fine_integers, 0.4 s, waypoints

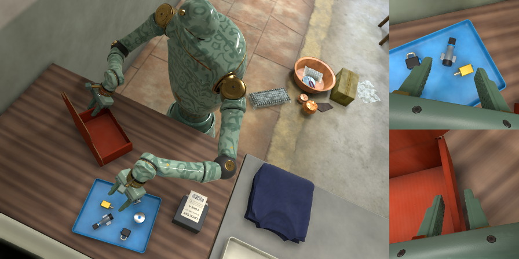R 563 -121 67, 61 0 -79, -1 -100 -1, 30. L 675 335 166, 62 3 -78, 3 -100 -1, 63. Base. Camera 746 609 1226, -41 -30 -86, -80 58 18
56250,-12127,6718,-29703,116,-10086,3011,67520,33528,16608,-29471,-431,-10333,6265,0,0,0

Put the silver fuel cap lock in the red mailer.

54682,-13057,11979,-29203,-1415,-10130,3011,60330,39573,11311,-29673,-3507,-7493,7741,-9,-2,0
